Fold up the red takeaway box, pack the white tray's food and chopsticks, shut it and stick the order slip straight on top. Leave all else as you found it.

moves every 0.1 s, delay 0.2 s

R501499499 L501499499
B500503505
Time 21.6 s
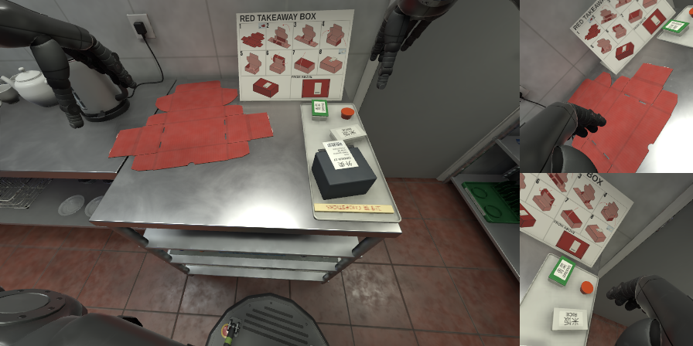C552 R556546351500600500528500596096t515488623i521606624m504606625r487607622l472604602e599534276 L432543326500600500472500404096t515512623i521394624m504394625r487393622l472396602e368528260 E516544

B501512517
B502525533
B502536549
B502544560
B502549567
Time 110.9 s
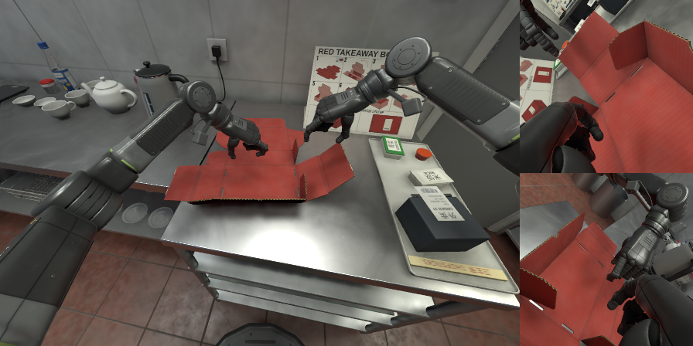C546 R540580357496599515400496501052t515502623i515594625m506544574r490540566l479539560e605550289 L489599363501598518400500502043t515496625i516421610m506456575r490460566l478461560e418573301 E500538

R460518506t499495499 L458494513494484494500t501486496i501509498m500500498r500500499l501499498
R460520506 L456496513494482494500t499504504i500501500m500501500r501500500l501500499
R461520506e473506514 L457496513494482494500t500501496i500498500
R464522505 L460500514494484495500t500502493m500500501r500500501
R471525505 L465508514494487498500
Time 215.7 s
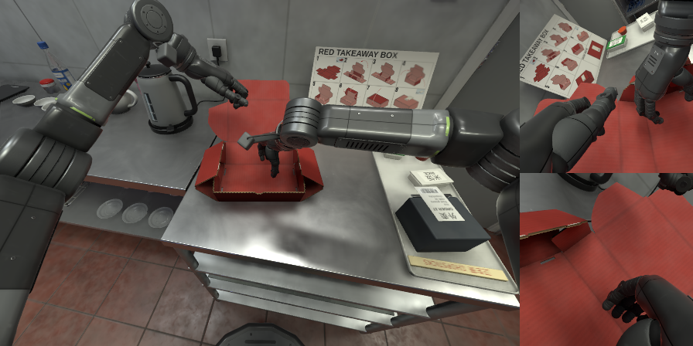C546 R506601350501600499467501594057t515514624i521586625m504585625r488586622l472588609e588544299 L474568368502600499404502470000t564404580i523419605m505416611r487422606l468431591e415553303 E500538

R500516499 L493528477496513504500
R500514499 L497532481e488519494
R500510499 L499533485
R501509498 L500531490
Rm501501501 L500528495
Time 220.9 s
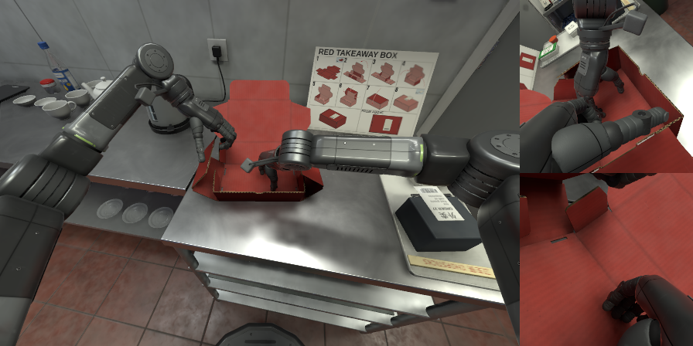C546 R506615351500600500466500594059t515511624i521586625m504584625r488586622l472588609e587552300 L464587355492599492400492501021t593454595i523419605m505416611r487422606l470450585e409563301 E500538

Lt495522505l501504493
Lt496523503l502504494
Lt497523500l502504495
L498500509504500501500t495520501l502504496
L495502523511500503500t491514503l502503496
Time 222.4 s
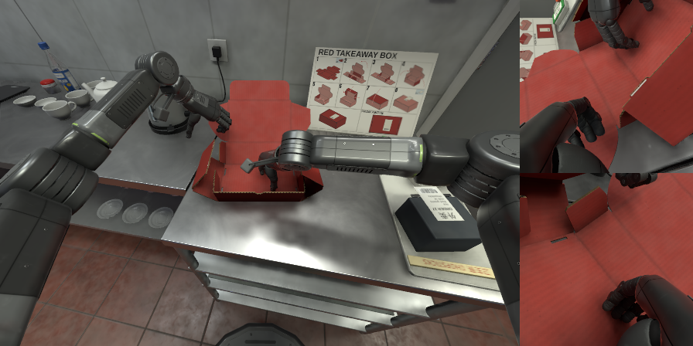C546 R505615351500600500466500594059t515511624i521586625m504584625r488586622l472588609e587552300 L457593386480591536402481494076t542509622i523419605m505416611r487422606l474468562e413561302 E500538

Lt483498501
Lt487498500
hold
L500500499t497500500
L500503496
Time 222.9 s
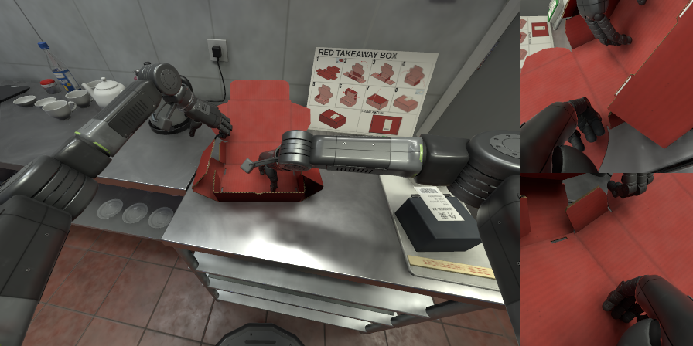C546 R506615351500600500466500594059t515511624i521586625m504584625r488586622l472588609e587552300 L457596385480591537402481493075t518507624i523419605m505416611r487422606l474468562e412565301 E500538

L500504493
L501502489501500500500
L501498486502500500500
L501495485503500500500
L501496485503500500500e484501491
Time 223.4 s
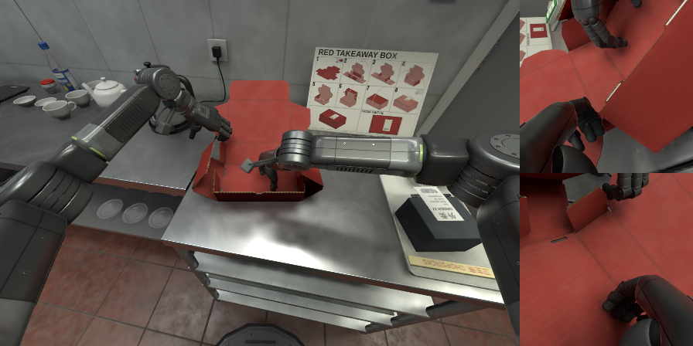C546 R505615351500600500466500594059t515511624i521586625m504584625r488586622l472588609e587552300 L457598383480591537402481493075t515508624i523419605m505416611r487422606l474468562e409566300 E500538

L501497484503500500500
L501498484502500500500
L501500484502500500500
L501500484503500500500
L501501484503500500500
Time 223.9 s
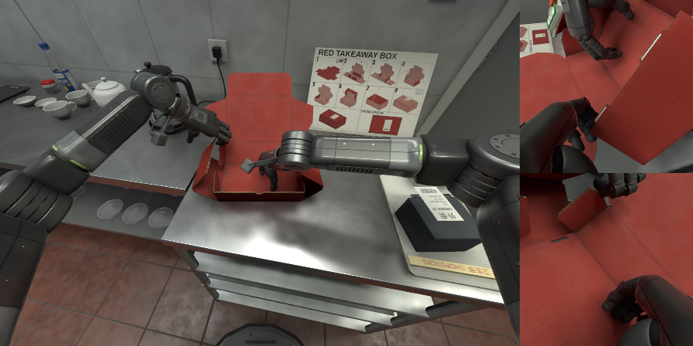C546 R506615351500600500466500594059t515511624i521586625m504584625r488586622l472588609e587552300 L457596375480589542402482492075t515507624i522420605m505416611r487422606l474468562e401568296 E500538

L501502485503500500500
L501503485503500500500
L501504485
L501506485502500501500
L501507486502500501500
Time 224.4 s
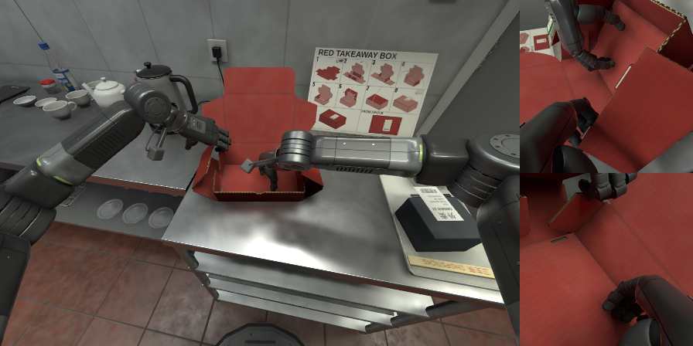C546 R506615351500600500466500594059t515511624i521586625m504584625r488586622l472588609e587552300 L457597368480586547402483491075t515507624i522420605m505416611r487422606l474468562e395570291 E500538

L501508490
L500509494
L500507498500500500500m500499501
L499506500500500501500
hold
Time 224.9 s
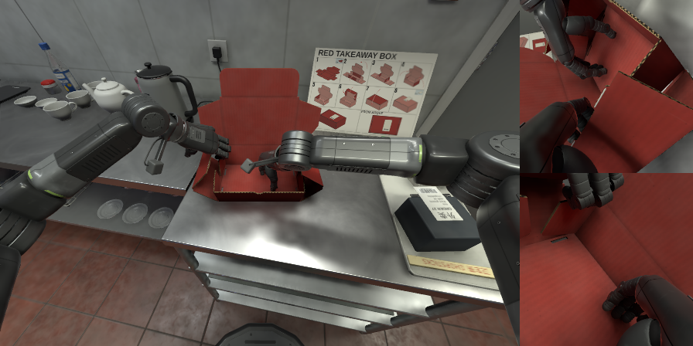C546 R506615352500600500466500594059t515512624i521586625m504584625r488586622l472588609e587553301 L458599363481585549402483490074t515507624i523420605m505417609r487422606l474468562e391573288 E500538

hold
L499504501496500502500
L499504501493499502500
L499503501492499503500
L499503500492499503500
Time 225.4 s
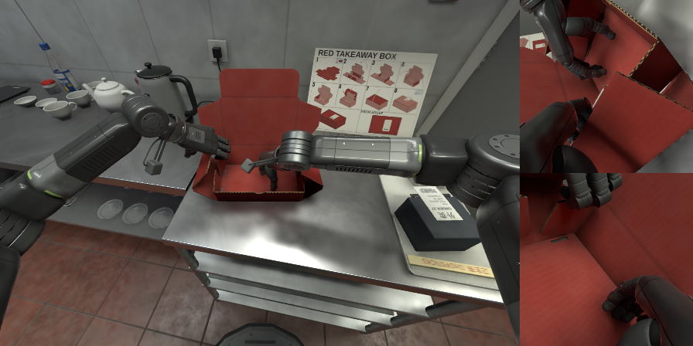C546 R506615352500600500466500594058t515512624i521586625m504584625r488586622l472588609e587553301 L458600363481585549402484491074t515507624i523420604m504418609r487422606l474468562e391573287 E500538

L499504499491500503500
L499505498490500502500
L499506497492500502500
L500506496494500502500
L500506496
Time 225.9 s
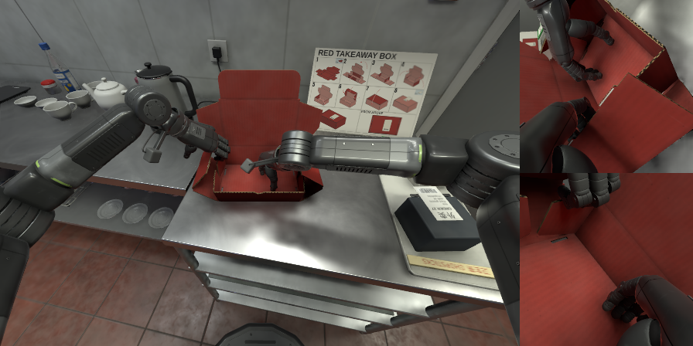C546 R506615352500600500466500594058t515512624i521586625m504584625r488586622l472588609e587553301 L457600361480591536402481493073t515507624i523420605m504419609r487422606l474468562e394571291 E500538

L499506496
hold
hold
L499505499
hold
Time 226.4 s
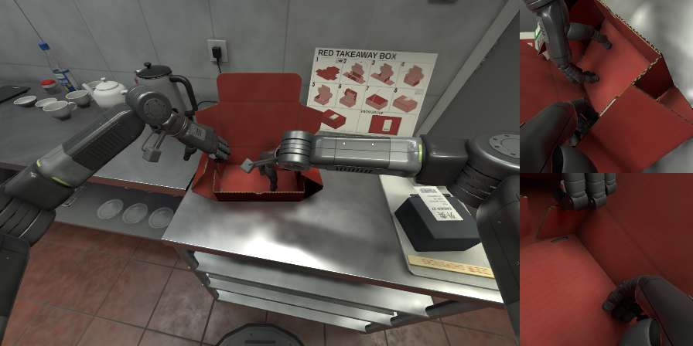C546 R505615352500600500466500594059t515511624i521586625m504584625r488586622l472588609e587552301 L457600360480592533402481494074t515507624i523420605m504417609r487422606l474468562e395571291 E500538

hold
R502496497 L499506499
R502481496e502487499
R502463495e504477497 L499506499499500502500
R502451493t500499500e504473496
R502447491e506472494
R505448489501501500500e507474493
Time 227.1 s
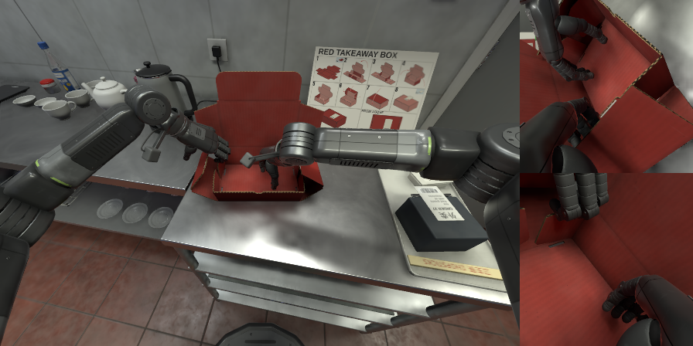C546 R506610350500600499467501594061t515509625i521585625m504585625r488586622l472588609e588548299 L457600359480592533402481494073t515507624i523420605m504418608r487422606l474468562e394571290 E500538

R516461483509507501500e518480487
R528477475518514503500
R537490468525519504500
R537497467527520504500
R530506471523517504500 L499506499
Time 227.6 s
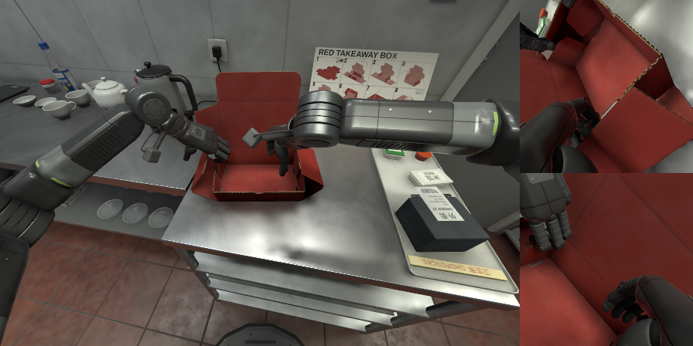C546 R512587343499599512476489596061t515509625i521585625m504585625r488586622l472588609e596537294 L457601359480592533402481494074t515507624i523420605m504418608r487422606l474468562e394571290 E500538

R520514478518512503500
R510523485512506502500e498520504
R503527490508502500500e495519506
R500520499e494512505
R500508508502500500500
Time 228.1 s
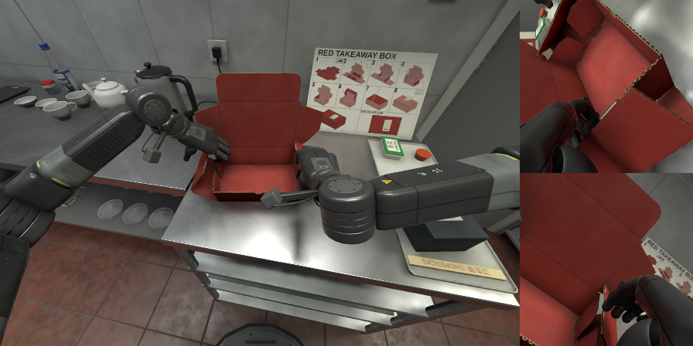C546 R525589333500590545500455590061t515509625i521585625m504585625r488586622l472588609e602545291 L457601360480592533402481493073t515507624i523420605m504418608r487422606l474468562e394571290 E500538

R500502513
R500500514500500500500
R500500513
R500501513499500500500
R500505510495500500500
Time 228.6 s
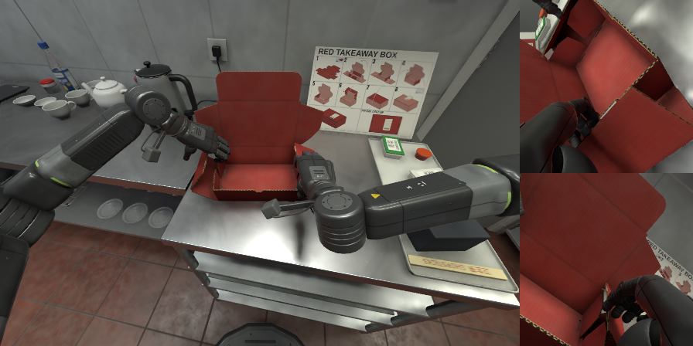C546 R525595335500587550500450587062t515508625i521585625m504585625r488586622l472588609e602547292 L457600359480592533402481494073t515507624i523420605m504418608r487422606l474468562e394571290 E500538

R500508507491500500500t500501499
R500508504490500500500
R500507503491500500500m500501500e499495500
R500507502491500500500
R500509502491500500500
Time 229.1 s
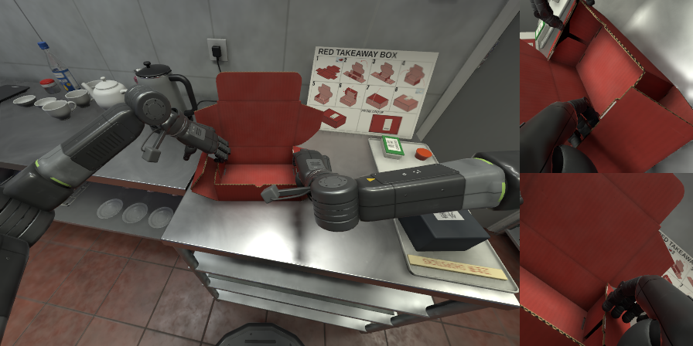C546 R525598340500591541501459591063t515508624i521585625m504585625r488586622l472588609e602547291 L457600359480592533402481493074t515507624i523420605m504418608r487422606l474468562e394571290 E500538

R500510502493500500500
R501511502t500501501i501499501
hold
hold
Ri501499501 L499502501
Rm501501501 L500498501
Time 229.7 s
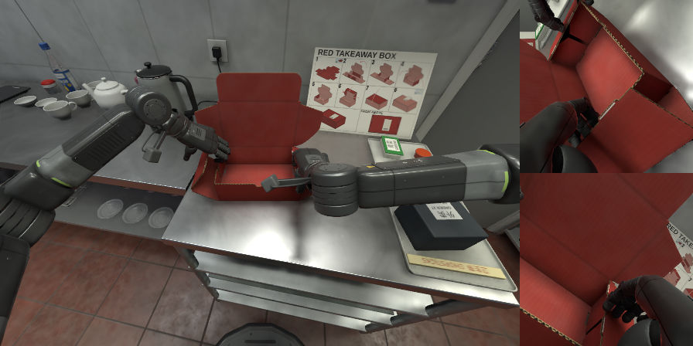C546 R525598341500594534501466594063t515508624i520586625m503585625r488586622l472588609e602546292 L457600360480592533402481493074t515507624i523420605m503417609r487422606l474468562e394571291 E500538

L500495501
L501491500
Ri501497501 L502481497e500488502
Rm501499501 L503472493499500499500e499485502
Ri501496501 L502468491497501495500
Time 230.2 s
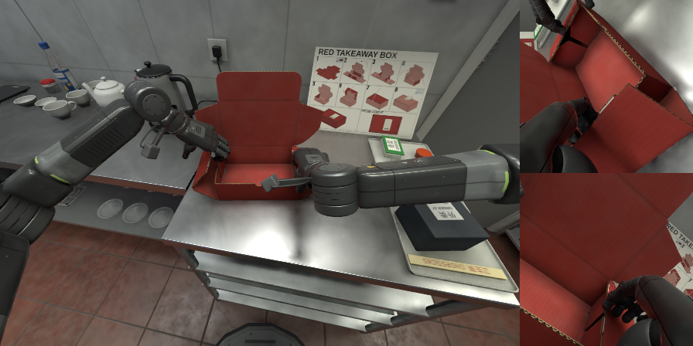C546 R525598341500594534501466594064t515508625i521587626m504587625r488586622l472588609e602546292 L457598359478592532402479494075t515507624i523420605m505416611r487422606l474468562e395570291 E500538

Ri501495500 L499471490493502489500
L496474491487503482500
R501511500495500499500 L493476491483504476500
Ri500494500m500498501 L492478490481504473500
L492479491482504473500
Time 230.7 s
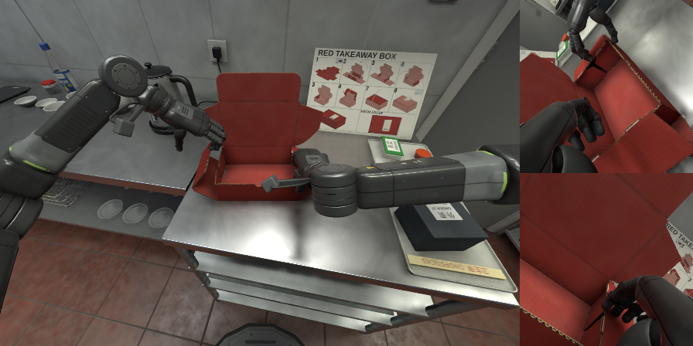C546 R525599341500594534501466594064t515508625i522587626m505587625r488586622l472588609e602546292 L458585354492597524400493497075t515507624i523420605m505416611r487422606l474468562e393566291 E500538

L496487494488503482500
Ri500493500 L499495498
Rm500498501
hold
hold
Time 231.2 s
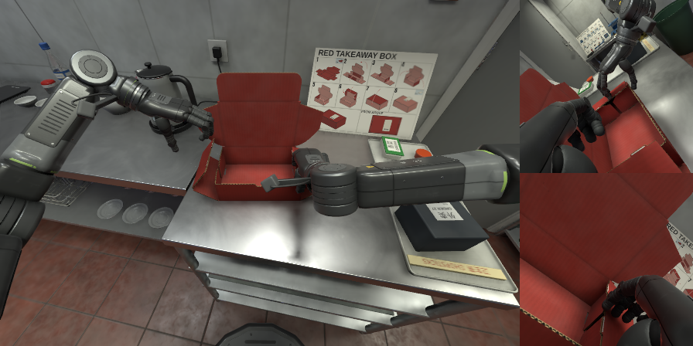C546 R525599341500594534501466594064t515508625i521587625m504586625r488586622l472588609e602546292 L456577350527596501404527501075t515507624i523420605m505416611r487422606l474468562e393569290 E500538

Ri499492500
Rt500501499
Rm499498501 L501500501
hold
Rt500502500
Ri500491500
Rm500498501
hold
Li500499502l498500500
Ri500490500 Lt500501500i500494512m500497504r500499502l498500501
Lt500503499i499484518m500491509r500492508l500499515
Rt500502501m501498501 Lt500504499i499474513m500485511r500482513l501481540
Rt500503501 Li499484507m499486509r501480512l499449543
Lt500502499r501484507l495435523
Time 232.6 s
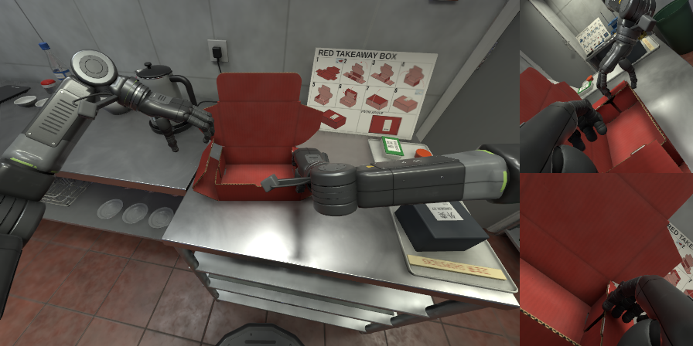C546 R525598341500594534501466594063t515508624i521586625m504585625r488586622l472588609e602545292 L457577350526596501404526501082t515509624i523411618m505411616r487419610l475469566e393569290 E500538

Ri500490499 Li499501501m500493502l494449500
Ri500489499 Lm500496501r500495500l499479495
Ll500493497
Ll500496498
Ri500489500
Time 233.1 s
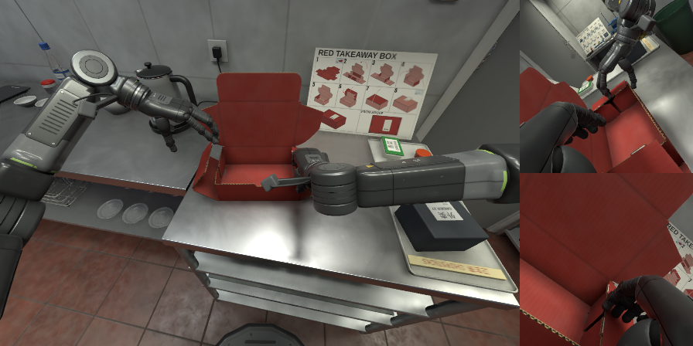C546 R525598341500594534501466594063t515508625i521586625m504585625r488586622l472588609e602545292 L457578350526596501404526501096t515512623i521395624m504394625r488395622l472399604e393569290 E500538

R501512498
hold
Rt500504499
Rm500498501
L501500500499500499500
Ri499488500 L499509500499500490500
L496522499500500477500
L494532499500499470500e491543475
Rm500499501 L495535499500499468500e497545476
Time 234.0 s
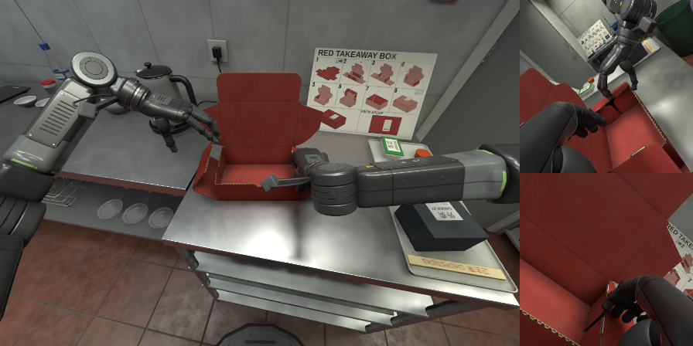C546 R525599341500594534501466594063t515508624i521586625m504585625r488586622l472588609e602546292 L457578350531595500405531501096t515512623i521394624m504394625r487394621l472396602e393571289 E500538

L499534500500499473500e505539482
Rt500504501 L503534500500500480500e510534488
L508528500500500489500e511523494
Ri500487500 L512524500e509515498
L516514501e507507501
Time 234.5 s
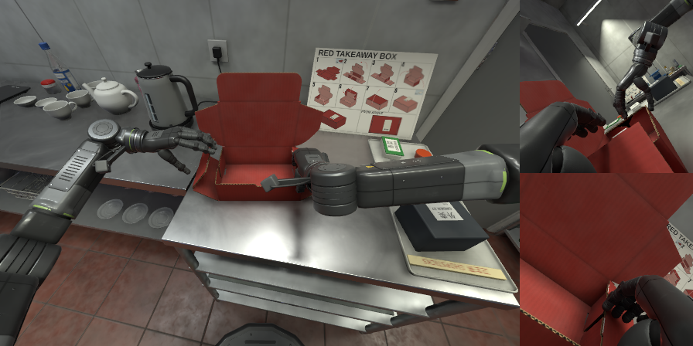C546 R525598341500594534501466594063t515508624i521586625m504585625r488586622l472588609e602546292 L457594349570571501429570500096t515512623i521394624m504394625r487393621l472396602e393591279 E500538

L518509501500500502500
L514504500
Rt500504500 L507501500
hold
hold
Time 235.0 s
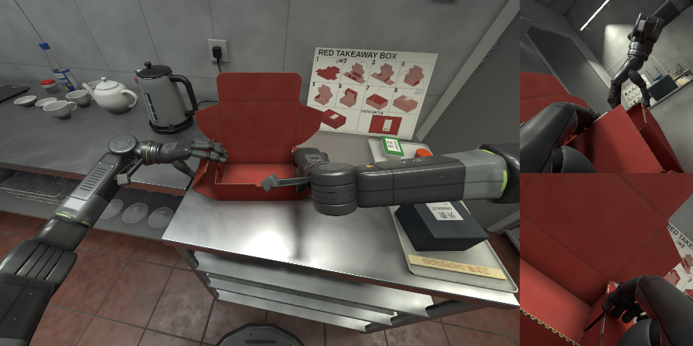C546 R525598341500594534501466594063t515508625i521586626m504585625r488586622l472588609e602545292 L463601349572569500431572500096t515512623i521394624m504394625r487393621l472396602e396595279 E500538

hold
Le497495501
Ri500486499 Le491488501
Le487482502
L501500500e486480502
Rt501505499 Le488479503
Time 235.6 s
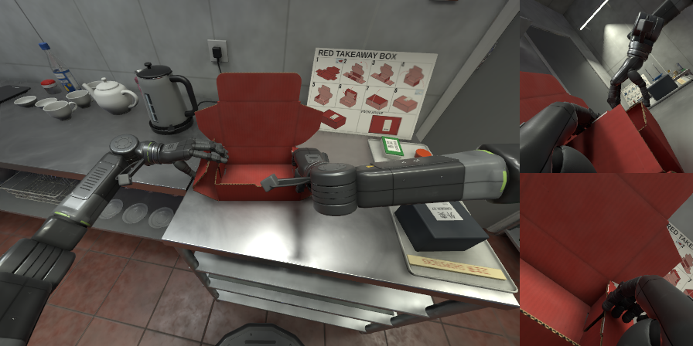C546 R525598341500594534501466594063t515508625i521586626m504585625r488586622l472588609e602546292 L464601349572569500431572500096t515512623i521394624m504394625r487393621l472396602e395594279 E500538

Le489479503
Le490479503
Le492479504
Ri500486499m500500501 Le494480504
Rt500505500 Le495480504
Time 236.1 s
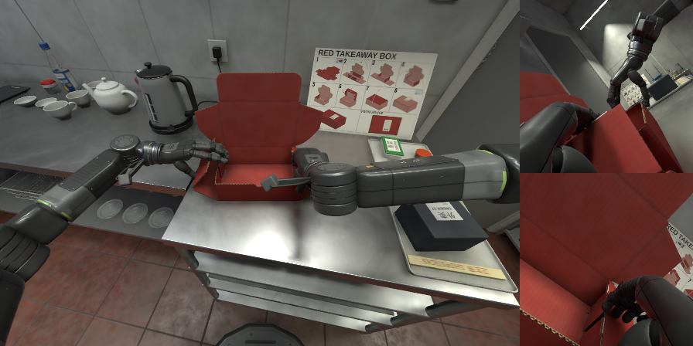C546 R525598341500594534501466594063t515508624i521586625m504585625r488586622l472588609e602546292 L464601349572569500431572500096t515512623i521394624m504394625r487393621l472396602e389583281 E500538

Le495481504
hold
hold
Rt500505501i500485499
hold
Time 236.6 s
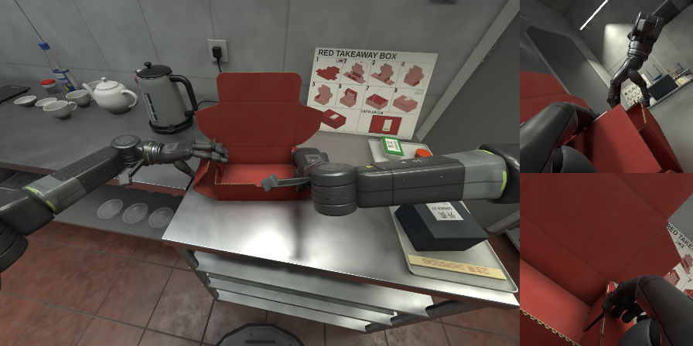C546 R525598341500594534501466594063t515508624i521586625m504585625r488586622l472588609e602546292 L464601349572569501431572500096t515512623i521394624m504394625r487393621l472396602e386574282 E500538

hold
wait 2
L506495500500500504500t500496501i500504501m500501500r500502500l500501501
Rm500501501 L510491500500500507500t500488502i500511502m500507500r500507500l500505503e501495503
Rt501506500 L512489501500500508500t500483502i500515501m500512500r500512500l500509504e502495503
L511492501500500507500t500486501i500512500m500511500r500512500l500508504e502497503
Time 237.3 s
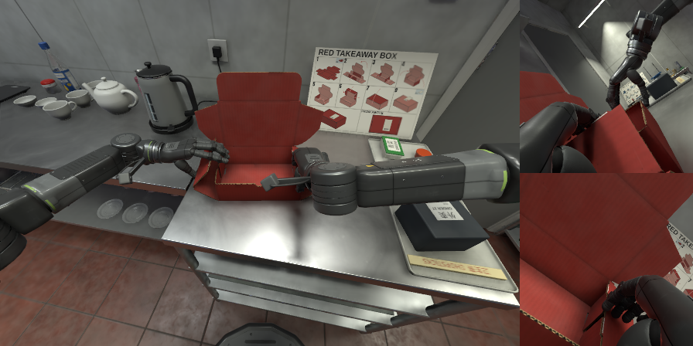C546 R525598341500594534501466594063t515508625i521586625m504585625r488586622l472588609e602545292 L464601349571570500430571500096t515511623i521395624m504394625r488394621l472396602e386574282 E500538

L511494500500500506500t500501500i500497500m500512500r500512500l500507503e502496504
L511494500500500506500t500492501i500501501m500499500r500504500e503497504
L512495500500500506500t501475501i500510501m500501500l500498499e504497505
Ri499484499 L512496500500500506500t502460498i500520500m500504499l500501500e504497505
L513497500500500506500t502457497i500520500m500507500l500503501e505497506
